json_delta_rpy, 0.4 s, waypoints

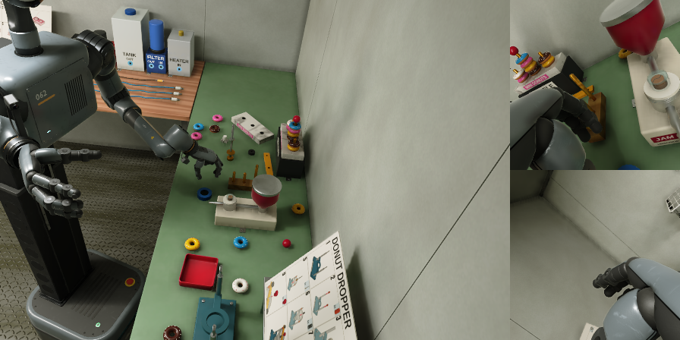R 488 -322 663, 93 37 -3, 37 -93 1, 96, tips 17 -13 122, 29 106 123, 6 107 125, -18 107 121. L 439 314 130, 5 1 -100, -73 -68 -5, 49, tips 17 -14 124, 27 -79 125, 6 -79 124, -13 -40 67. Base. Camera 912 -717 1171, -20 73 -66, 92 36 12

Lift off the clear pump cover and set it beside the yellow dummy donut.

{"right": {"position": {"x": 0.1, "y": 0.1, "z": -0.1}}, "left": {"position": {"x": 32.3, "y": -12.6, "z": 36.1}, "rotation": {"roll": 0.5, "pitch": 0.2, "yaw": -16.4}, "grip": 0.52, "thumb": {"thumb_x": 0.1, "thumb_y": 0.4, "thumb_z": 0.0}, "index": {"index_x": 0.1, "index_y": 0.2, "index_z": 0.0}, "middle": {"middle_x": 0.0, "middle_y": -0.3, "middle_z": 0.0}, "ring": {"ring_x": 0.0, "ring_y": 0.2, "ring_z": 0.5}}, "base": {"forward": -0.1, "left": 0.0, "turn_left": 0.0}}
